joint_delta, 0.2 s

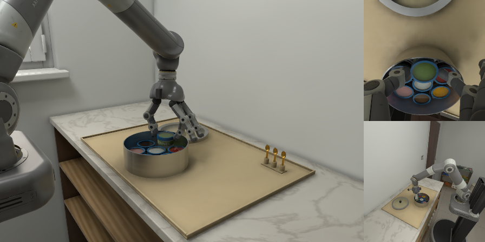R joints -36 35 -29 100 -2 66 46, 575 113 949, -9 -7 -99, 45 -89 2, 56, tips 0 -41 176, 30 113 166, 0 39 178, -30 113 166. Torso joints 761. Base. Camera 25 -630 1300, 61 73 -32, 77 -64 1

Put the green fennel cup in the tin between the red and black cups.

R502511503505515479501485t500502500i500501500m500496499r500501500 B500500500
